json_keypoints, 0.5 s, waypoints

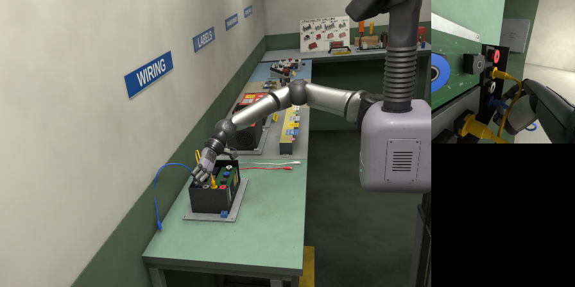R 616 -16 954, 69 22 -69, -26 96 5, 1, tips 13 29 91, 15 47 93, 5 38 52, -9 37 47. Base. Camera 236 927 1523, 27 -87 -40, -96 -24 -12
{"arm": {"points": [533.7, -42.5, 1037.4, 618.8, -26.0, 953.9, 613.4, -6.0, 954.9], "thumb": [13.0, 29.5, 90.9], "index": [15.2, 47.1, 93.1], "middle": [5.2, 38.5, 52.3], "ring": [-8.7, 36.8, 46.6]}, "base": [0.0, 0.0, 0.000]}

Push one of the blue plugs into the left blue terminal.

{"arm": {"points": [517.8, -51.7, 1015.2, 615.2, -29.4, 948.1, 609.8, -10.2, 949.6], "thumb": [19.0, 55.5, 69.9], "index": [22.2, 21.2, 69.1], "middle": [5.2, 38.4, 52.4], "ring": [-8.7, 36.8, 46.7]}}
